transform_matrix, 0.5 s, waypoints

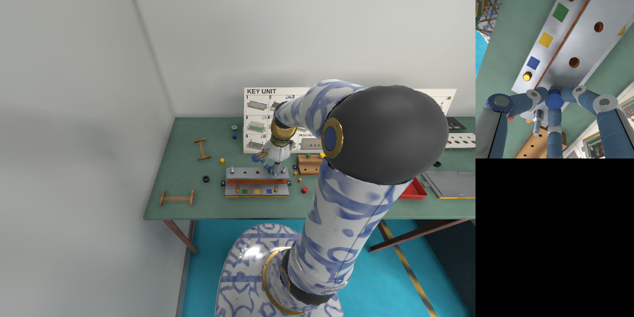R 410 22 121, -1 3 -100, 100 3 -1, 18, tips 0 -18 146, 15 9 147, -14 8 146. Base. Camera 15 151 687, 61 0 -79, 0 -100 0
matrix: -0.028 1.000 -0.006 0.410 0.999 0.028 0.026 0.022 0.026 -0.005 -1.000 0.121; gripper: 0.018; thumb: 0.000 -0.018 0.146; index: 0.015 0.009 0.147; middle: -0.014 0.008 0.146
base: 0.000 0.000 0.000

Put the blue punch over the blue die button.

matrix: -0.028 1.000 -0.006 0.410 0.999 0.028 0.023 0.021 0.023 -0.005 -1.000 0.108; gripper: 0.004; thumb: 0.000 -0.007 0.142; index: 0.002 -0.001 0.140; middle: -0.002 0.001 0.140
